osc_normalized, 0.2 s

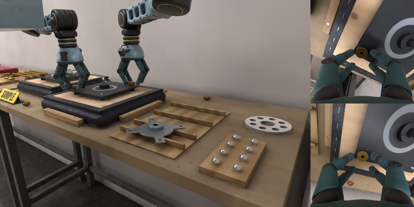R 443 -92 87, 1 0 -100, -30 95 0, 33, tips 18 -25 131, 19 24 131, -19 24 131, -19 -24 131. L 266 37 87, 0 0 -100, 52 -85 0, 33, tips 19 24 131, 19 -25 131, -19 -25 131, -19 24 131. Base. Camera -182 -669 255, 76 58 -30, 60 -80 -3

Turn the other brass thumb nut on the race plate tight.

[-0.033, 0.038, 0.000, -0.001, 0.001, 0.668, 0.41, 0.000, 0.000, 0.000, 0.000, 0.000, 0.000, 0.000, 0.000, 0.000, 0.000, 0.000, 0.000, 0.036, -0.028, 0.002, -0.013, 0.002, 0.657, 0.41, 0.000, 0.000, 0.000, 0.000, 0.000, 0.000, 0.000, 0.000, 0.000, 0.000, 0.000, 0.000, 0.000, 0.000, 0.000]
